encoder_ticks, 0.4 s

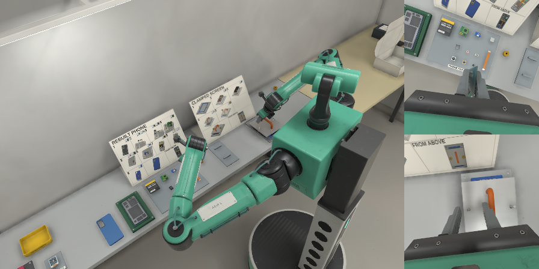R joints 90 58 -113 132 -131 71 89, 487 -253 99, 41 -4 -91, -9 -100 1, 43. L joints 64 74 -59 134 -111 86 -123, 485 329 236, 41 0 -91, -1 -100 -1, 11. Torso joints 652. Base. Camera -288 865 1357, 54 -45 -71, -71 -70 -9
3069,2711,763,3548,553,2859,3059,43,2781,2892,1377,3577,783,3028,646,11,652,0,0,2048

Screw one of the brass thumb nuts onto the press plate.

3071,2535,786,3454,663,2847,3006,43,2782,2893,1377,3579,784,3028,646,10,652,0,0,2048
